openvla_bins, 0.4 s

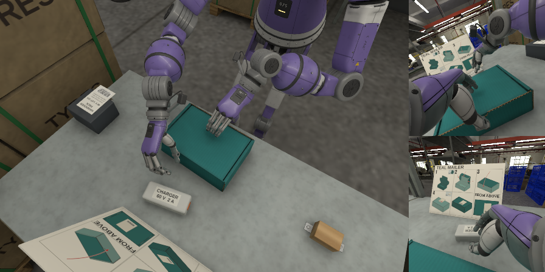R -96 85 655, 41 75 51, -56 65 -51, 28, tips 15 25 124, 21 69 125, 4 68 125, -12 69 121. L 44 -49 720, -29 51 81, 55 -60 58, 74, tips 15 -1 124, 21 -92 125, 4 -88 126, -12 -93 122. Base. Camera 702, 2 -51 -86

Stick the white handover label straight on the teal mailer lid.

102 80 117 118 107 152 75 128 128 128 128 128 128 128 128 128 128 128 128 165 142 87 115 133 136 203 128 128 128 128 128 128 129 124 128 128 128 128 128 128 128
